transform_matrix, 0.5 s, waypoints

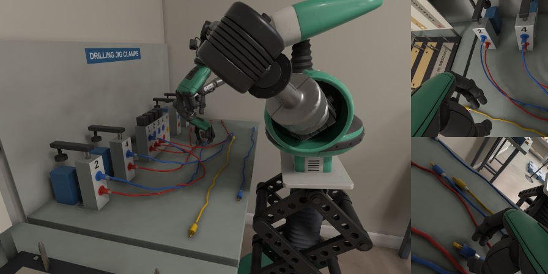R 420 -260 878, -2 -9 -100, -98 -17 4, 24, tips 15 27 124, 24 66 125, 7 66 125, -10 40 66, -22 40 59. L 342 142 1127, -15 -23 -96, -69 -67 27, 25, tips 15 -27 124, 24 -66 125, 6 -67 125, -10 -40 66, -22 -39 60. Base. Camera 138 804 1310, 24 -91 -35, -97 -25 0
right matrix: 0.172 -0.985 -0.022 0.420 -0.981 -0.170 -0.094 -0.260 0.088 0.037 -0.995 0.878; gripper: 0.024; thumb: 0.015 0.027 0.124; index: 0.024 0.066 0.125; middle: 0.007 0.066 0.125; ring: -0.010 0.040 0.066; little: -0.022 0.040 0.059
left matrix: 0.705 -0.694 -0.149 0.342 -0.707 -0.668 -0.233 0.142 0.063 0.269 -0.961 1.127; gripper: 0.025; thumb: 0.015 -0.027 0.124; index: 0.024 -0.066 0.125; middle: 0.006 -0.067 0.125; ring: -0.010 -0.040 0.066; little: -0.022 -0.039 0.060
base: 0.000 0.000 0.000

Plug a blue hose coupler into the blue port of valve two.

right matrix: 0.173 -0.985 -0.020 0.421 -0.981 -0.170 -0.093 -0.261 0.088 0.036 -0.995 0.863; gripper: 0.025; index: 0.023 0.066 0.125; middle: 0.007 0.067 0.125; little: -0.021 0.039 0.059
left matrix: 0.705 -0.694 -0.149 0.342 -0.707 -0.668 -0.233 0.142 0.062 0.269 -0.961 1.127; gripper: 0.024; index: 0.024 -0.067 0.125
